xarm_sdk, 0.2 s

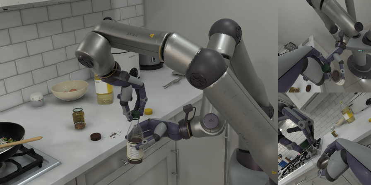R 447 63 1009, 77 58 -26, 60 -80 0, 42, tips 15 19 137, 25 77 138, 6 79 138, -14 79 134. L 443 63 1104, 0 0 -100, 53 85 0, 27, tips 22 -30 136, 25 -76 139, 5 -72 137, -11 -28 71. Camera 286 935 1505, 14 -92 -35, -99 -13 -7
right.set_servo_cartesian([447.5, 62.7, 1008.7, 179.4, -74.8, 37.6])
right.set_gripper_position(342)
right.move_thumb(14.5, 19.1, 136.6)
right.move_index(24.8, 76.7, 138.0)
right.move_middle(5.5, 79.5, 137.8)
right.move_ring(-14.3, 79.3, 134.1)
left.set_servo_cartesian([442.9, 63.2, 1103.7, 180.0, 0.1, 148.2])
left.set_gripper_position(221)
left.move_thumb(21.8, -29.9, 136.5)
left.move_index(24.7, -75.8, 138.6)
left.move_middle(5.5, -71.9, 137.5)
left.move_ring(-11.0, -27.7, 71.0)

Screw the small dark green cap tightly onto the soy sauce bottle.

right.set_servo_cartesian([447.4, 62.7, 1009.4, 179.8, -74.8, 37.4])
right.set_gripper_position(222)
right.move_thumb(16.9, 54.7, 126.8)
right.move_index(23.8, 60.2, 133.7)
right.move_middle(5.5, 68.0, 134.7)
right.move_ring(-14.3, 72.9, 132.9)
left.set_servo_cartesian([442.9, 63.1, 1103.6, 180.0, 0.1, 148.1])
left.set_gripper_position(318)
left.move_thumb(17.8, -23.9, 136.5)
left.move_index(24.7, -79.8, 137.6)
left.move_middle(5.5, -79.1, 137.4)
left.move_ring(-11.0, -28.8, 80.5)
